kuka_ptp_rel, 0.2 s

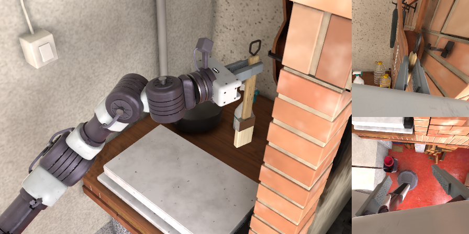R joints 21 130 43 138 -57 55 -22, 284 -234 407, 39 19 -90, 38 -93 -4, 104. L joints 115 0 -45 50 -42 -43 -99, 743 -65 700, 94 -33 4, -33 -95 0, 11. Torso joints 939. Camera 115 -402 1150, 55 52 -65, 67 -74 -2

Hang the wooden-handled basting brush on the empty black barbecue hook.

R: PTP_REL {A1 0.19, A2 -0.14, A3 -0.06, A4 0.05, A5 -0.14, A6 0.09, A7 -0.09}
L: PTP_REL {A1 0.14, A2 -0.16, A3 -0.04, A4 -0.25, A5 0.07, A6 0.05, A7 -0.06}
L: GRIP(0.0)
